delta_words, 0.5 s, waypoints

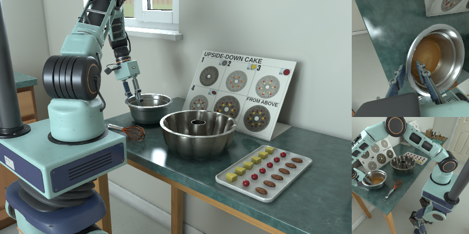R -164 420 1313, 27 94 -22, 72 -35 -60, 37. Base. Camera 473, 0 34 94, 100 0 0

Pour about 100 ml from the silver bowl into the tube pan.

R tipaway 0 close 37 B500500500
